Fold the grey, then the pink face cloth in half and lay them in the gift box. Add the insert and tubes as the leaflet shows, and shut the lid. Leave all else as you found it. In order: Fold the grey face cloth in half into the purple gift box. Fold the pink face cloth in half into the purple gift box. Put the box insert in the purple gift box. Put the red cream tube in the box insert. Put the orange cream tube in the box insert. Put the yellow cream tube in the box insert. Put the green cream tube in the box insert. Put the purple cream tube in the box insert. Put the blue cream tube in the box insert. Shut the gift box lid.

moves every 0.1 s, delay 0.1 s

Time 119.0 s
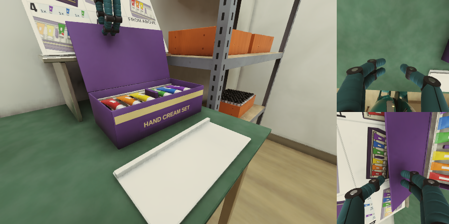C525 R455489368465585539558552437034t500474646i512525647m488524647e540457314 L424517279500600500570500571032t500525645i512476646m488476646e381465219 E475525

R514499484496500496500
R518495479495500496500
R522498475495500496500
R526501472494500496500
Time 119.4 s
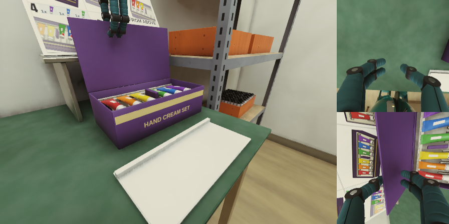C525 R463488360470589534560545434034t500474646i512525647m488524647e548455316 L424518279500600500570500571032t500525645i512476646m488476646e381465219 E475525

R529505469494500495500
R529512467
R528518468500500500500
R526526472502500503500
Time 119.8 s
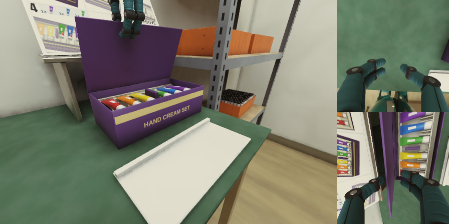C525 R475493346473591530562541432034t500474646i512525647m488524647e562457317 L424518279500600500570500571032t500525645i512476646m488476646e381465219 E475525

R524532475504500504500e539514499
R520537478504500504500e533515497
R517538481502499503500
R513536485501499501500
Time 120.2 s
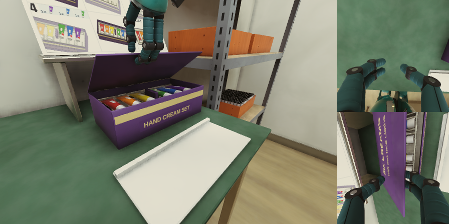C525 R484508337468588535559548435034t500474646i512525647m488525647e577464316 L424517279500600500570500571032t500525645i512476646m488476646e381465219 E475525

R511536488500500500500
R508531490
R507525492
R505520495
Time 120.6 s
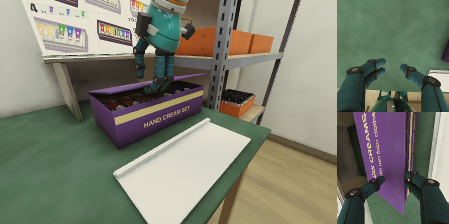C525 R488521332468588536559548435034t500474646i512525647m488525647e581471316 L424518279500600500570500571032t500525645i512476646m488476646e381465219 E475525

R503517496
R502515498
R501512499
R501507499
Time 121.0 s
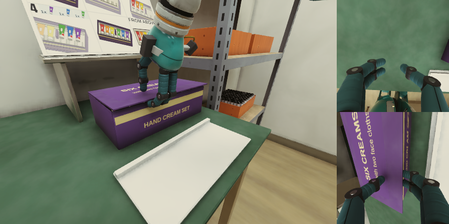C525 R489528331468588536559548435034t500474646i512525647m488525647e582474315 L424518279500600500570500571032t500525645i512476646m488476646e381465219 E475525

R500502499
hold
hold
R506499494t500497500i500503500m500504500
R512496487t500488500i500512500m500512500
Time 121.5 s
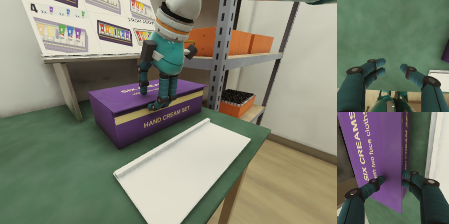C525 R489528331468588536559548435034t500474646i512525647m488525647e583474315 L424518279500600500570500571032t500525645i512476646m488476646e381465219 E475525

R515484484t500483500i500517500m500518500
R515470484
R513462485m500509499
R512461486
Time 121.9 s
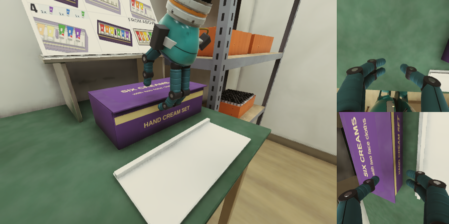C525 R495519324467587536559549435065t500458646i512540647m488541647e589467313 L424518279500600500570500571032t500525645i512476646m488476646e381465219 E475525

R509469489
R506479493
R503489497
hold
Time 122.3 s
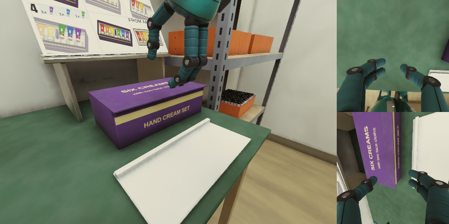C525 R499507320468588536559548435069t500457646i512542647m488543646e591462312 L424518279500600500570500571032t500525645i512476646m488476646e381465219 E475525

hold
R500500500
hold
hold
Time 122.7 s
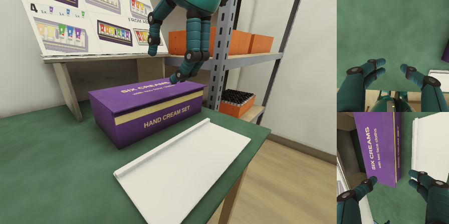C525 R499507320468588536559548435069t500457646i512542647m488543646e591462312 L424518279500600500570500571032t500525645i512476646m488476646e381465219 E475525

hold
hold
hold
hold
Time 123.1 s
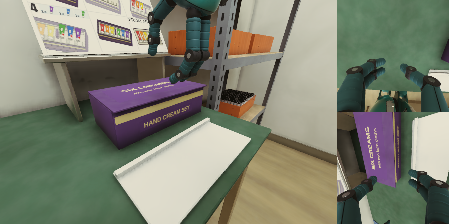C525 R499507320468588536559548435069t500457646i512542647m488543646e591462312 L424518279500600500570500571032t500525645i512476646m488476646e381465219 E475525

done
